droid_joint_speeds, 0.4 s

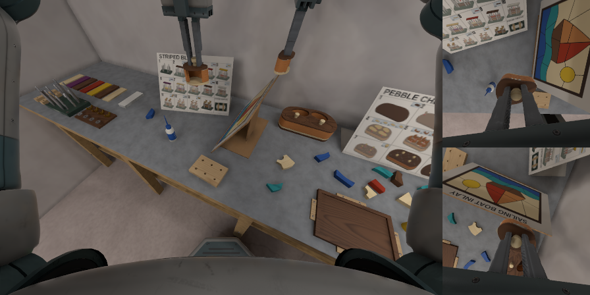R joints 118 24 -104 56 -67 102 -44, 735 -241 378, 0 1 -100, 96 -27 0, 20. L joints 120 17 -104 71 -61 95 35, 675 89 364, 0 -1 -100, -28 -96 0, 20. Torso joints 741. Base. Head 0 52. Camera 133 -1 579, 62 0 -79, 0 -100 0

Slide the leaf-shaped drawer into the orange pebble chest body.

[-0.07, 0.30, 0.00, -0.18, -0.20, 0.05, -1.83, 1.00, 0.08, -0.08, 0.06, -0.12, 0.06, 0.13, -0.30, 1.00, 0.000, 0.000, 0.000, 0.000, 0.00, 0.00]
